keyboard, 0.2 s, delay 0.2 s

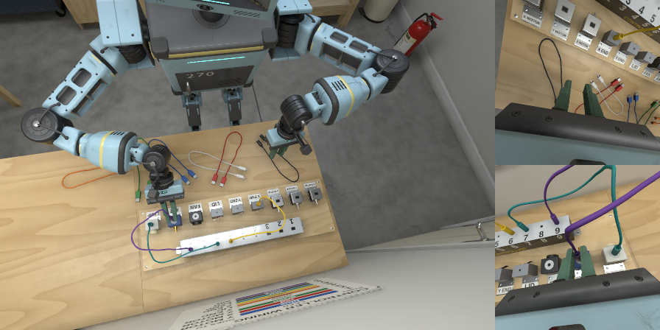R -172 894 127, 15 66 -74, -98 -1 -21, 12. L 170 828 337, -8 98 -20, -93 -15 -34, 24. Base. Camera 1847, 8 94 33, 100 -9 0

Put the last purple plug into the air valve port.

R> x12 L> d5 f29 w4 i3 q3 l1
